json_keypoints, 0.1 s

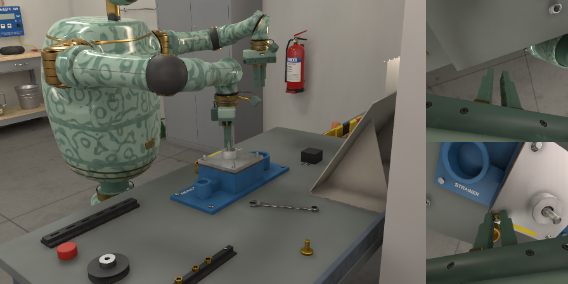R 417 -9 98, 0 0 -100, 31 -95 0, 12. L 419 362 212, 0 0 -100, -80 -59 0, 13. Base. Camera 799 -1126 491, -34 89 -31, 94 35 -4
{"right": {"points": [416.6, -8.7, 217.7, 411.6, 6.6, 97.7, 421.5, -23.9, 97.7]}, "left": {"points": [419.1, 361.8, 332.0, 405.6, 351.8, 212.1, 432.0, 371.2, 212.0]}, "base": [0.0, 0.0, 0.000]}

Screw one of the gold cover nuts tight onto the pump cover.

{"right": {"points": [415.6, -8.7, 218.4, 417.1, 1.2, 98.4, 413.8, -18.5, 98.4]}, "left": {"points": [418.8, 361.5, 332.2, 405.3, 351.5, 212.3, 431.7, 371.0, 212.2]}, "base": [0.0, 0.1, 0.000]}
